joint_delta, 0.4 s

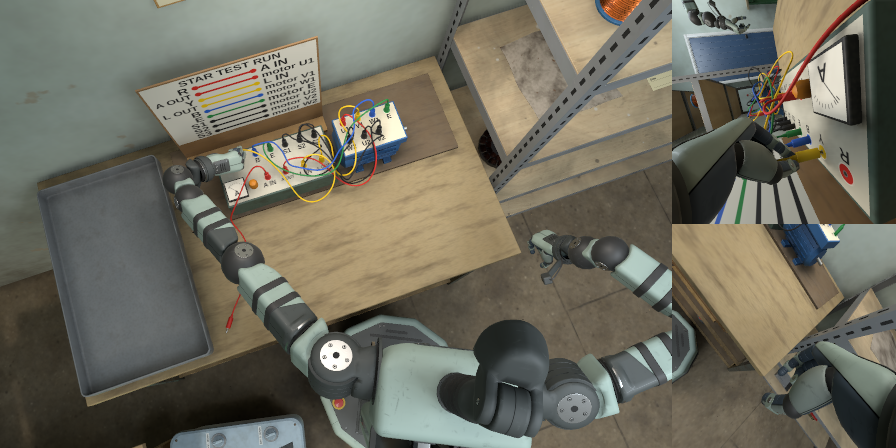R joints 118 65 54 127 58 5 -62, 382 -257 972, -28 -17 -94, 81 49 -33, 17, tips 13 18 104, 13 60 105, 5 36 63, -8 34 56. L joints 68 53 79 15 0 -78 -162, 577 529 956, 74 -4 -68, -6 99 -13, 0, tips 11 -32 104, 14 -43 105, 6 -38 54, -9 -36 48. Torso joints 812. Base. Camera 96 211 2268, 24 3 -97, 11 -99 0

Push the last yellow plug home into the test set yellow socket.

R500499500500500500501501t500500500i500500500m501500500r500500500 L493483504467498485502500t502496498i501502498m500501503r500501503 B500500500
